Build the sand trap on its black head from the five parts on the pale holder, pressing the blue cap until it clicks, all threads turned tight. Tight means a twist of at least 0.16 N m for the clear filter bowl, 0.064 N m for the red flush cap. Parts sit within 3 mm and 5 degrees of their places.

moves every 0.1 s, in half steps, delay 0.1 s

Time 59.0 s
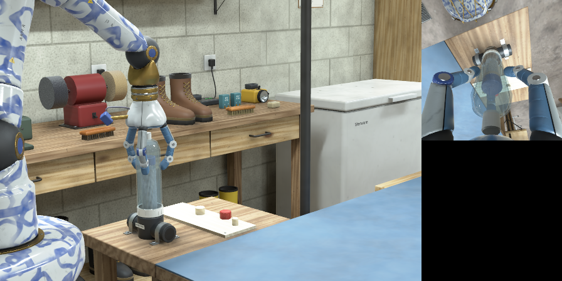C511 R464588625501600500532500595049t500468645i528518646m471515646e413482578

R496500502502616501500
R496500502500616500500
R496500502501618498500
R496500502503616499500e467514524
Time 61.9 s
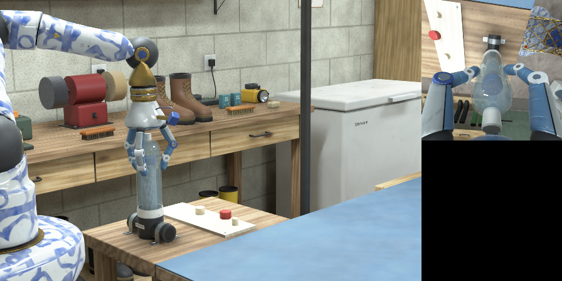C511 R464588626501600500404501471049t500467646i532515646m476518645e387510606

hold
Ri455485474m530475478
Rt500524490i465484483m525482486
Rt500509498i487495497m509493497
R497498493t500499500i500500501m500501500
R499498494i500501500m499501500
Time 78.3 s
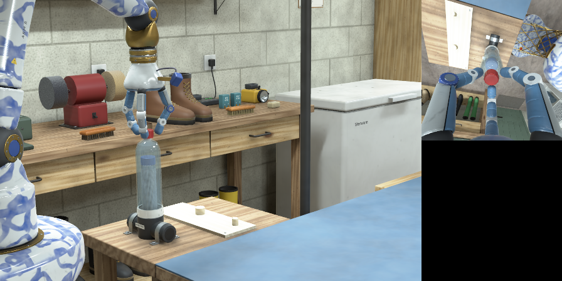C511 R464567625500600500420500440036t500474647i522513647m478513646e420477563

R500502500t500503499i496497499m504498499
Rt500513495i483490492m517490492
R500500500501508498500t500500501i497498500m502499500
R500500500501550498500t500504499i494497498m505497498
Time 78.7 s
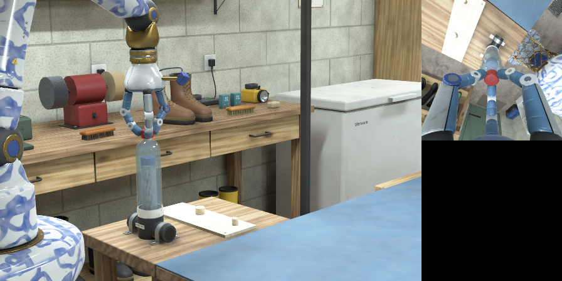C511 R464568625500600500425500433023t500480646i517509646m484510645e420477563

R500500500502594501500t500516492i479489488m520488488
R500502500502616501500t500527483i467482474m532481475e490500508
R500500500502620501500t500529481i465480470m534480471
R500500500502620501500t500528483
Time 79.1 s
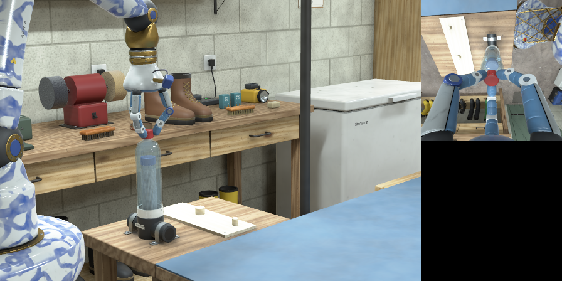C511 R464568625500600500400500494020t500482645i516508645m485509645e419477563

R500500500501620503500t500527483i465482472m533480472
R498498499499620502500
R498500499500620500500
R500500500502620501500
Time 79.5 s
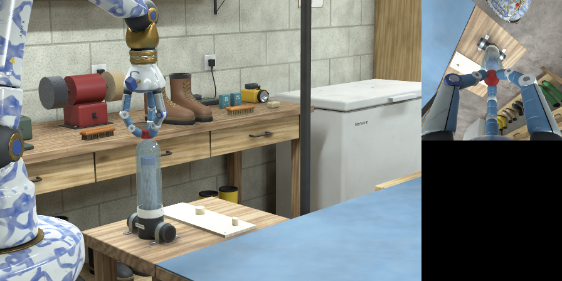C511 R464568625500600500433500575020t500482645i516508645m485510645e418477564

R498500499502620501500e487502508
R500500500502620501500
R498500499500620500500
R499500497502620501500
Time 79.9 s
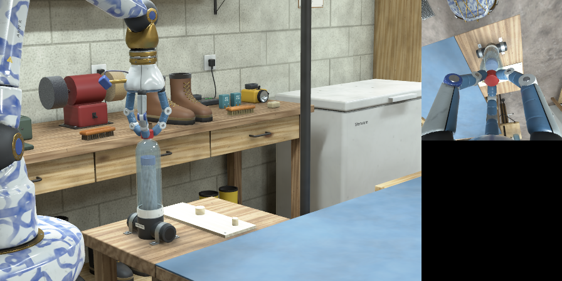C511 R464568625500600500528500596020t500482645i516508645m485510645e415478566

R498500499502620501500
R498500499502620501500
R500500500502620501500
R500500500500618500500e484504513
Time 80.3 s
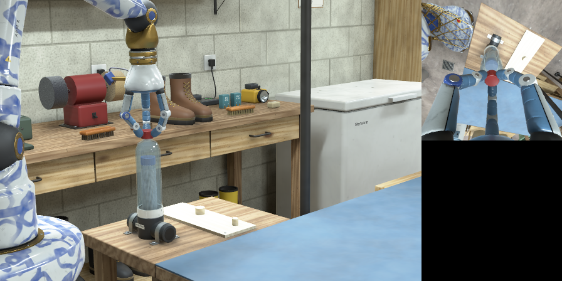C511 R464568625500600500592500539020t500482644i516508645m485510645e414478567

R498500499500620500500
R498500499502620501500t500526484i465483472m533478472
R498500499502620501500
R498500499502620501500
